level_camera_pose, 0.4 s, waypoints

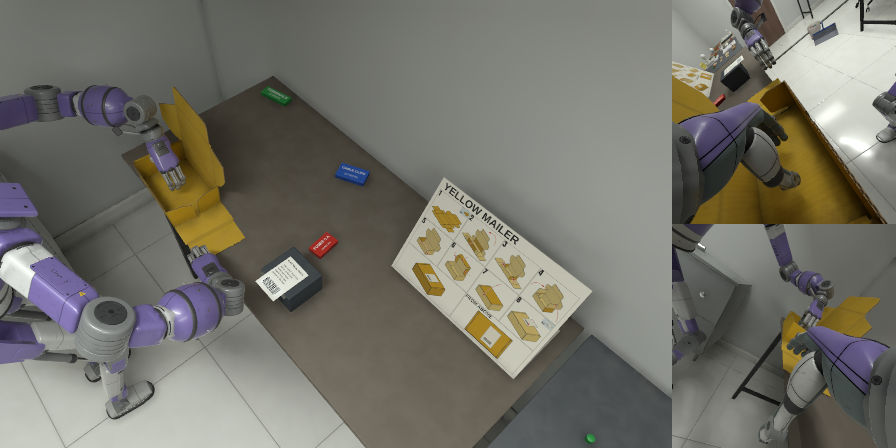R -351 1197 692, -21 92 32, -51 -38 77, 96, tips 15 -20 118, 21 114 119, 4 114 121, -12 115 117. L -504 1175 1015, -5 100 5, -59 -7 80, 53, tips 15 -12 125, 21 -80 126, 4 -79 126, -12 -80 122. Base. Camera 2026, 0 81 59, 100 0 0
R412799423479592532449462577096t500500500i500500500m500500500r500500500 L374794504495600505441493580053t500500500i500500500m500500500r500500500 B500500500

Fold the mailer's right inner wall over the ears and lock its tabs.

R413802422478592533449460577096 L373799506495600506441493580051t500497499
